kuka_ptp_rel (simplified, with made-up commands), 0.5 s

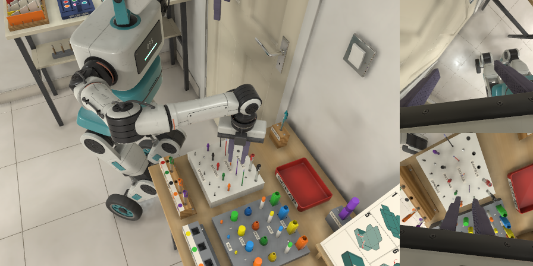R joints 116 37 -112 77 -69 90 -63, 537 -249 128, -1 -1 -100, 99 16 -1, 27. L joints -8 125 43 110 -45 103 -139, 316 307 284, 0 0 -100, 0 -100 0, 128. Torso joints 271. Base. Camera 618 -839 988, -20 59 -78, 95 33 0

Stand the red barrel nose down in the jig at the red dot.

R: PTP_REL {A1 -6.14, A2 -11.13, A3 1.67, A4 -13.04, A5 -0.22, A6 -1.19, A7 -21.85}
